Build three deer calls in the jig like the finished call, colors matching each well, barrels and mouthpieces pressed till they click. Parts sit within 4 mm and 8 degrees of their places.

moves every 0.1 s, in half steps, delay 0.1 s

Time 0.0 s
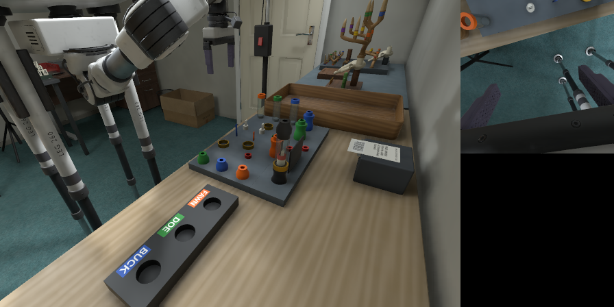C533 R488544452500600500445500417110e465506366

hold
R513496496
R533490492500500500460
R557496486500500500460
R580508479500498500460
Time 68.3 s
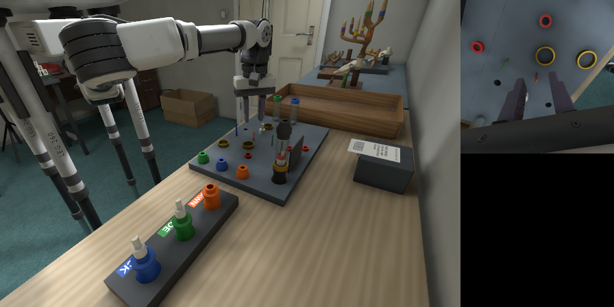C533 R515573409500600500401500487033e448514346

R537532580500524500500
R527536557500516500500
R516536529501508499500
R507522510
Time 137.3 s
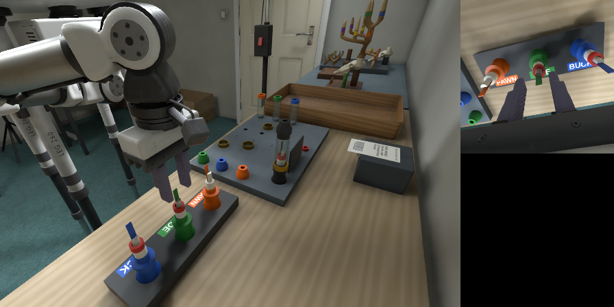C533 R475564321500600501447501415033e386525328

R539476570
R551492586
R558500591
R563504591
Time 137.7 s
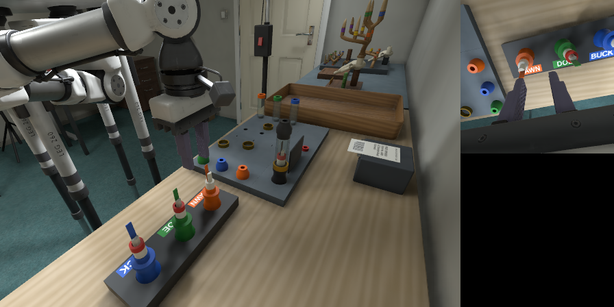C533 R483560336500600501447500415033e393521329

R565508590
R568510587
R572512583
R577512579
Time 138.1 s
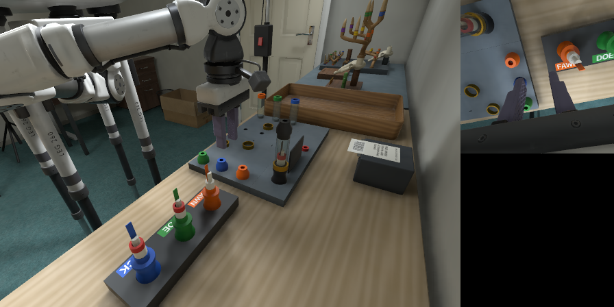C533 R497561355499600501447500415033e409518330

R578512578
R581512575
R583514571
R587514567499500499500
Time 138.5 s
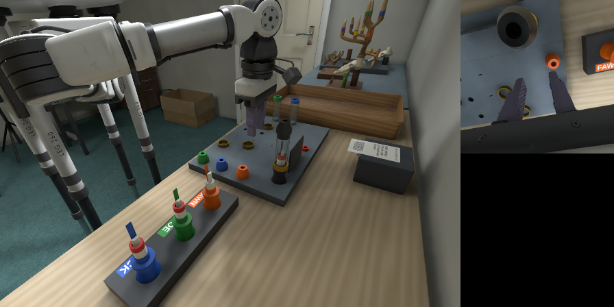C533 R514564372499600501447500415033e429518335

R590514564
R592516560
R593520556
R595524552
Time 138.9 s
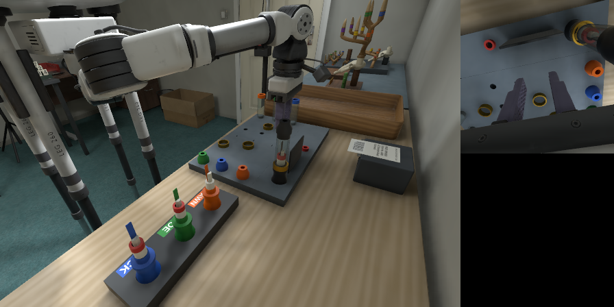C533 R533567386499600500447500415033e450519345

R591530547
R575538535
R556544523
R529550511
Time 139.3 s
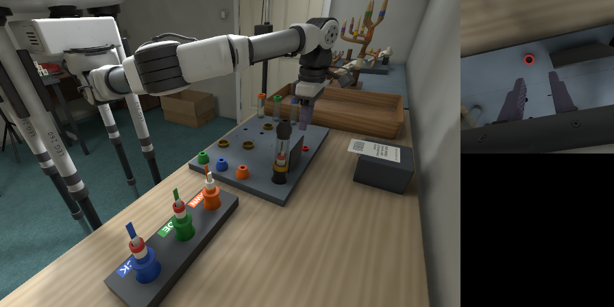C533 R551575395499600500447500415033e466523359

R510550502
R501532499
hold
hold
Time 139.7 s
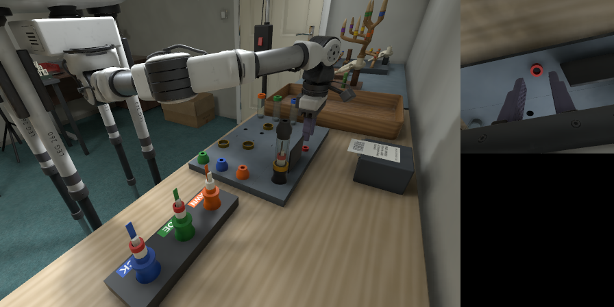C533 R553583396500600500447500415033e469528361

hold
R500524500
R500548500
R500556500
R500546500
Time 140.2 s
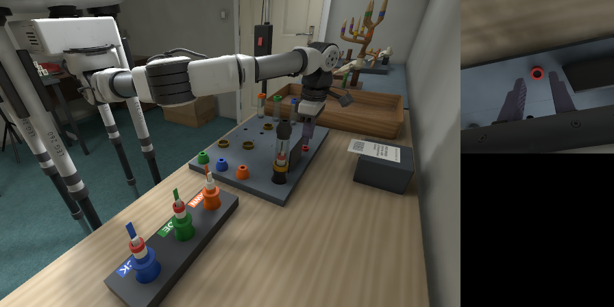C533 R553588396500600500447500415033e469530361

R500526500
hold
hold
R499500501500500500483
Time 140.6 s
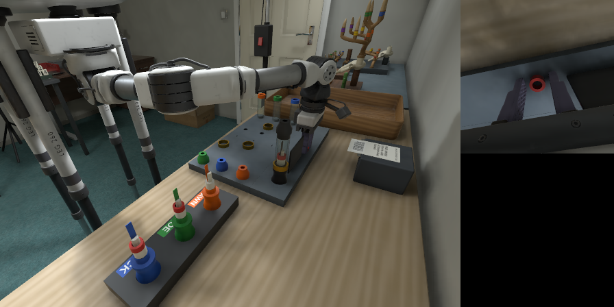C533 R553594396500600500447500415033e470534360

hold
hold
hold
hold
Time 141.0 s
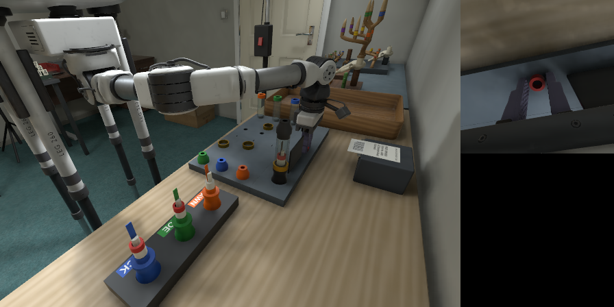C533 R553594397500600500447500415020e469534360

R501500499500500500495
hold
hold
hold
R497472500
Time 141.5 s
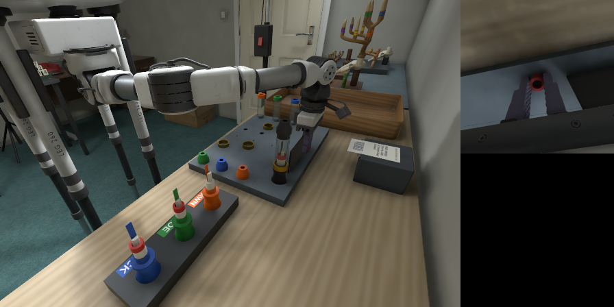C533 R553594396500600500447500415019e470534360

R496440501
R490412498
R481402493
R462402488
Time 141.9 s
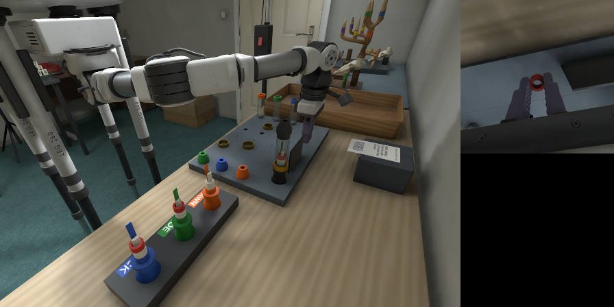C533 R552583396500600500447500415019e468528360

R446412485
R428434474
R414458465
R406476456
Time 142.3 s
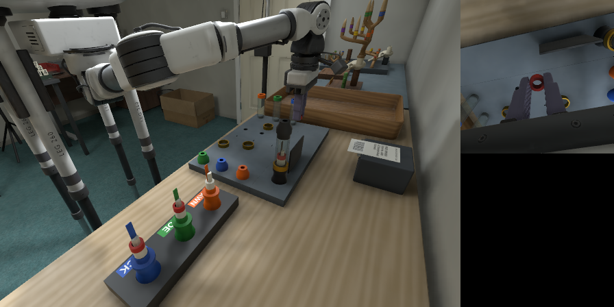C533 R541565392500600500447500415019e459518354

R403486450e409484442
R405492443
R408492440
R413494433
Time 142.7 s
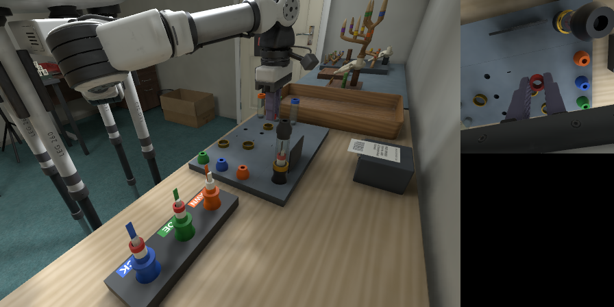C533 R521560382501600500447500415019e440515341

R416492428
R422492422
R428494420
R432498416501498501500
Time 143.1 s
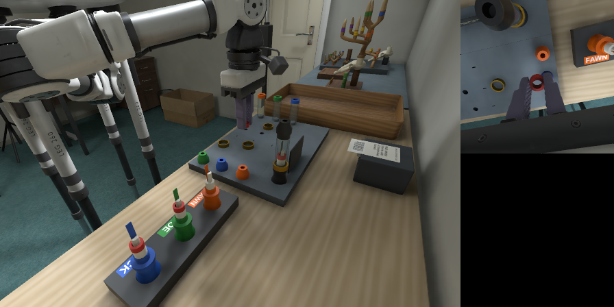C533 R504559366500600500447500415019e420516333

R435502413
R443508414500500503500
R452516420
R467528443
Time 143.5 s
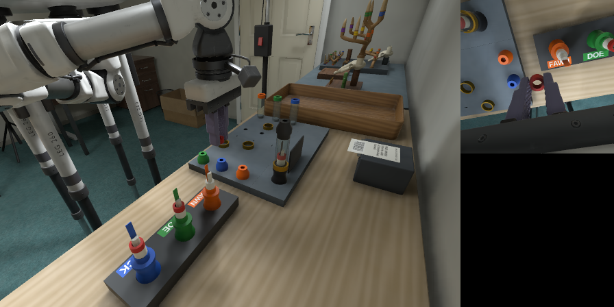C533 R490559348500600501448501415019e403519329

R483532469
R495522488500500500500
R499508496
hold
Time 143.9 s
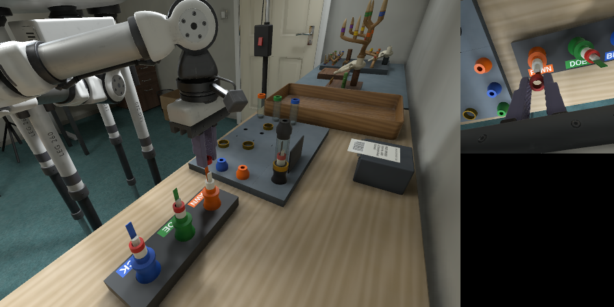C533 R486564339499600501448500415019e397523328

hold
R499504501
R497510500
R500522497
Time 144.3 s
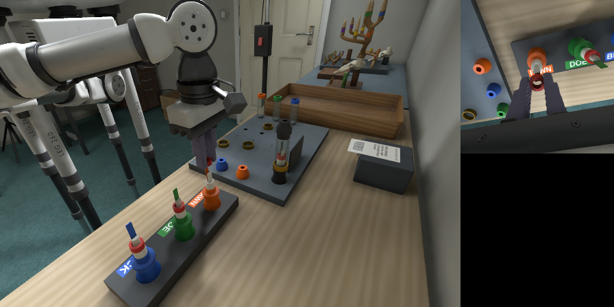C533 R485565339499600501448500415019e397523328

R507530496
R506522497
hold
hold
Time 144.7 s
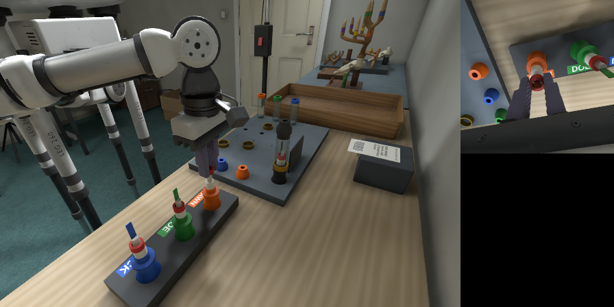C533 R486570339499600501448500415019e397526327

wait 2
R501500501
R500502503
R500504503
R500506500
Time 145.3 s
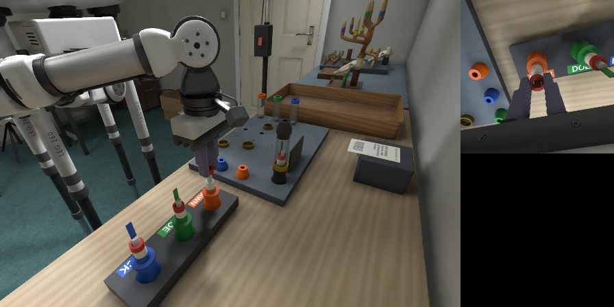C533 R486570339499600501448500415019e397526327

R500510500
R500512500
R500512500
R500510500
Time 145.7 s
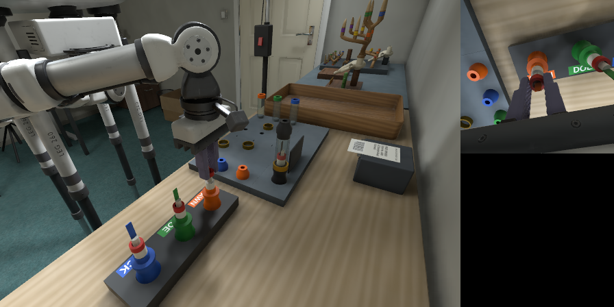C533 R486572339499600501448500415019e397527327

R500510500
R500512500
R500512500
R500510500
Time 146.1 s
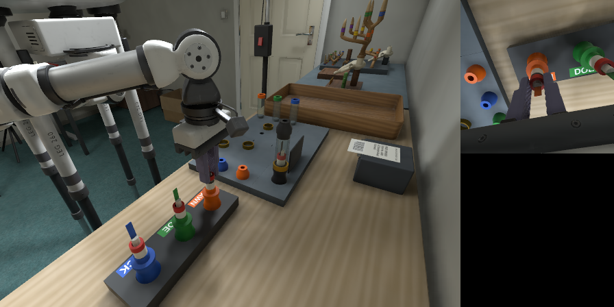C533 R486574339499600501448500415019e397528327

R500508500
hold
hold
hold
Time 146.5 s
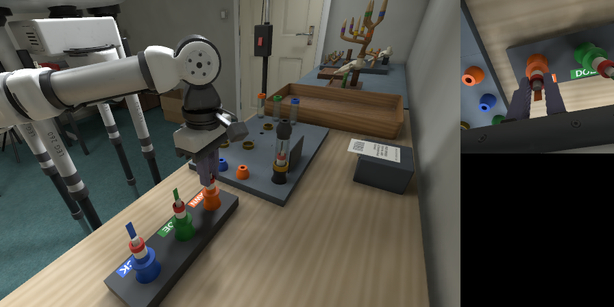C533 R486576339499600501448500415019e397529327

R500500500500500500514
hold
hold
hold
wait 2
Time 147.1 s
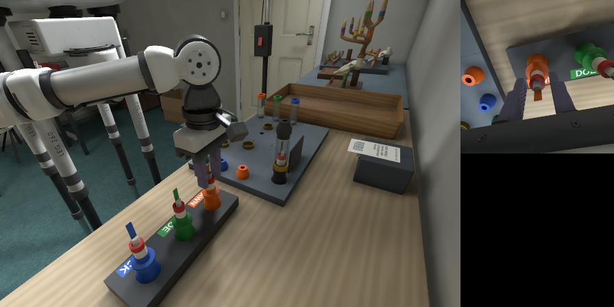C533 R486576339499600501448500415033e397529327

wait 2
R500472500
R499444501500500500517
R500436508
R500446521
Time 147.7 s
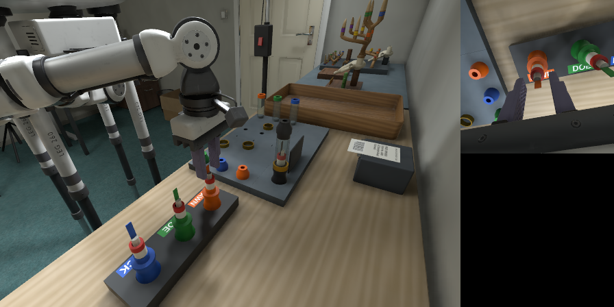C533 R486568339499600501448500415033e397526327

R503470551e511472506
R505494580
R506512597
R508524604499500499500
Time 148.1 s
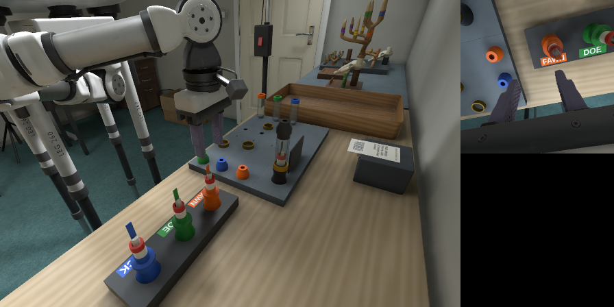C533 R486563352499600501448500415050e399521328

R508530604
R508532604
R508534604
R508536604
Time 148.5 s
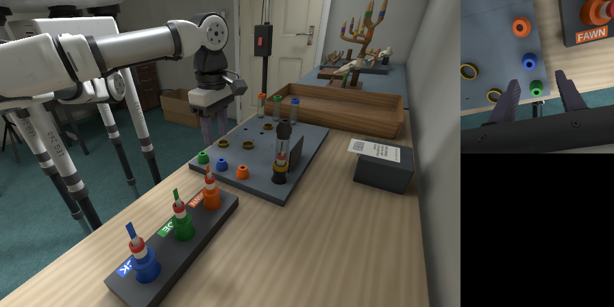C533 R488569374500600500447500415050e408520329

R508538604
R506540599
R507546594
R506552584
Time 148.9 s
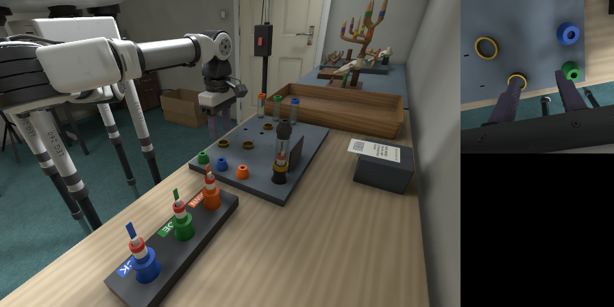C533 R489578396499600500447500415050e422519332

R503552557
R501546528
R501526510
R500508503
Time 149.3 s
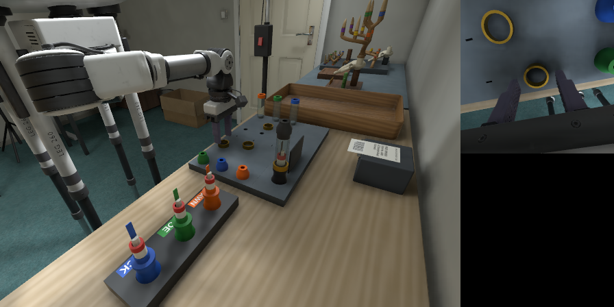C533 R489588407499600500448500415050e433522335

hold
R500500500
R500504500
R500520500
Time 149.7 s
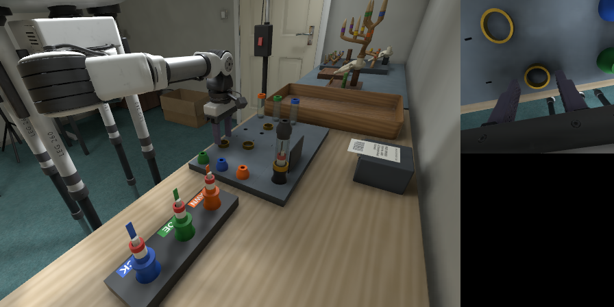C533 R489589407500600500448500415050e434523335

R500534500
R500526500
R500510500499500499500
hold
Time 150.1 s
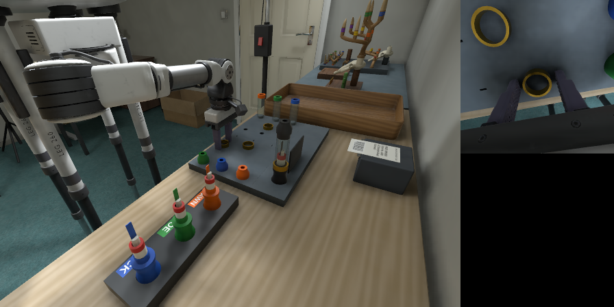C533 R489594407500600500448500415050e434525335

R500500500500500500482
hold
hold
hold
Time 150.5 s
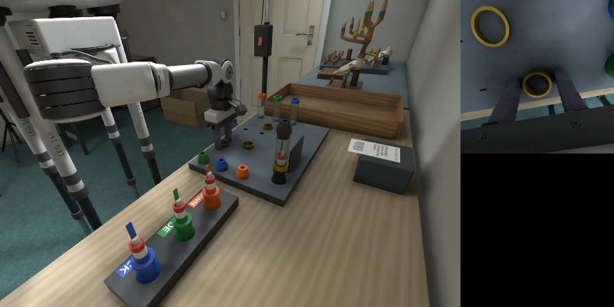C533 R489594407500600500447500415041e434525335

hold
hold
R500500500500500500493
hold
R500500500500500500504
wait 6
R498478489
R493456474
R486448448
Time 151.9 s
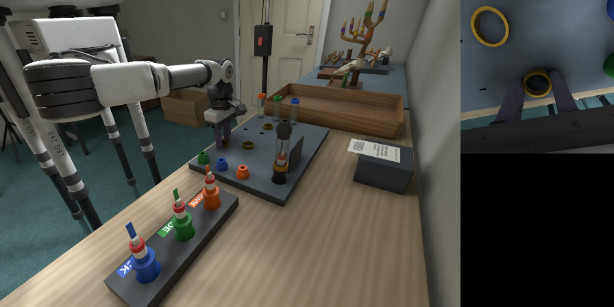C533 R489592406500600500448500415036e433524334

R480450424
R476454411
R474458405
R475462404
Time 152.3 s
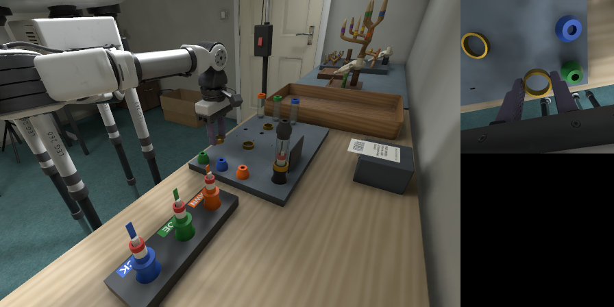C533 R485581392500600500447500415036e417521330

R475466404
R474468402
R472468404
R474468402
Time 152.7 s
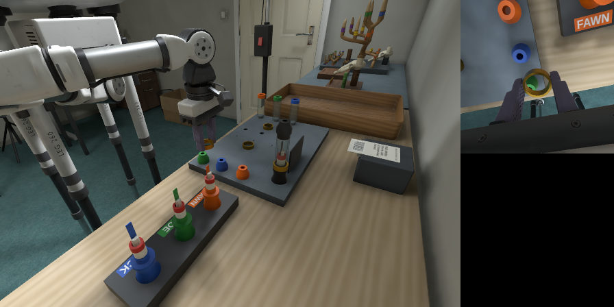C533 R480574371500600500448500415036e399522328

R474470402
R474470402e450496507
R474470402e459494508
R474470402e466496507
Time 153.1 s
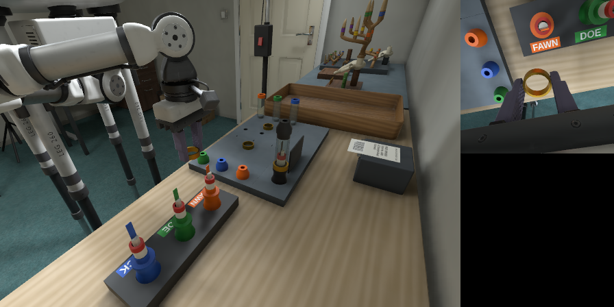C533 R475567350500600500447500415036e387523329

R474472402501500501500
R475474401
R474474400e480470513
R472478401e485464513
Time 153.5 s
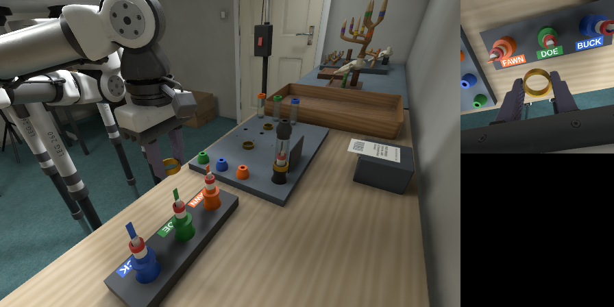C533 R469561328499600502448501415036e381523330

R474484402e493484507
R478500410
R480514424
R487536453
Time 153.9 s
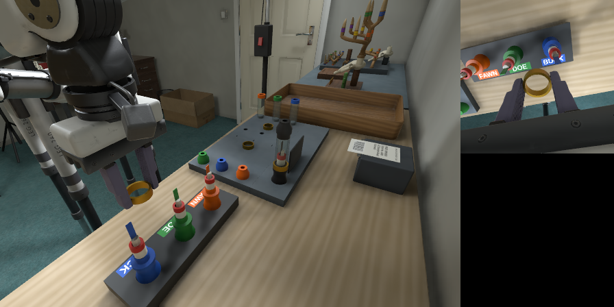C533 R464558307499600501447501415036e379519331

R494558478
R500562494
R500552500
R500528500
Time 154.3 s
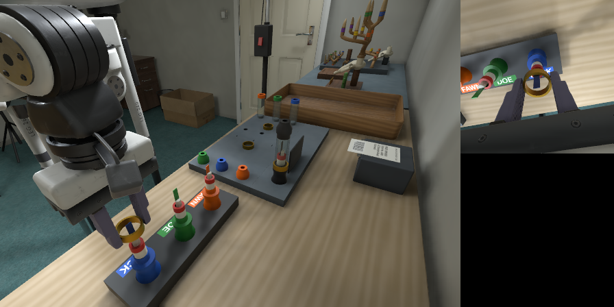C533 R462568301499600501448500415036e378524330

R500510500
hold
hold
R501518501
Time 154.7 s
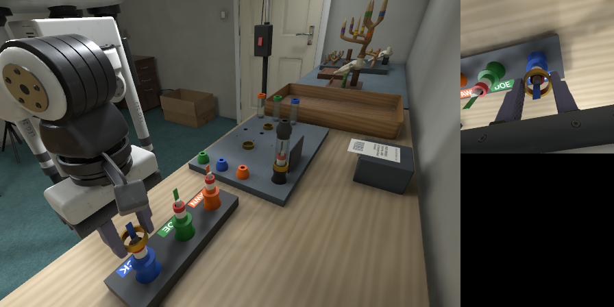C533 R462572301499600501447500415036e377526330

R501536501
R500542500
R499536499
R500528500
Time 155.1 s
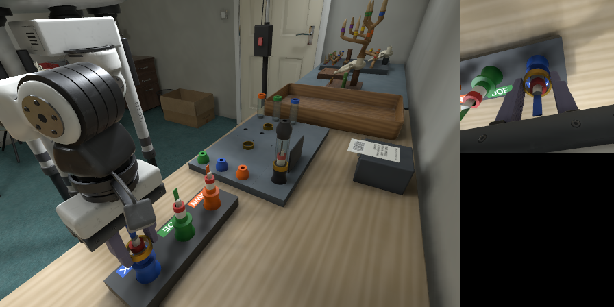C533 R463579301499600501447500415036e377529329

R500518500
R500510500
hold
hold
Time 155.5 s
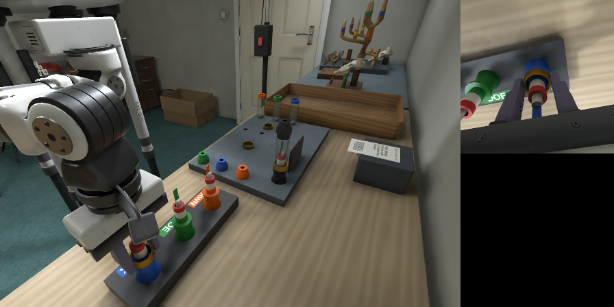C533 R463583301499600501447500415036e377531329

R500500500
hold
hold
R500500500500500500514
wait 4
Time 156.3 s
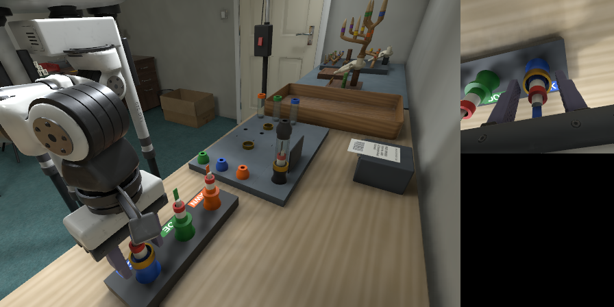C533 R463583301499600501447500415050e377531329

hold
R500470500
R501436501
R504408507
R506398516
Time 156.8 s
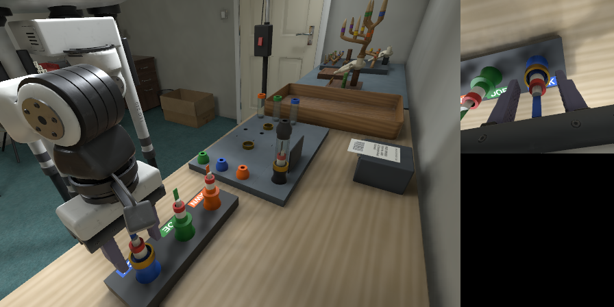C533 R463576301499600501447500415050e377528330

R515400532
R523412549
R533442570
R542474586
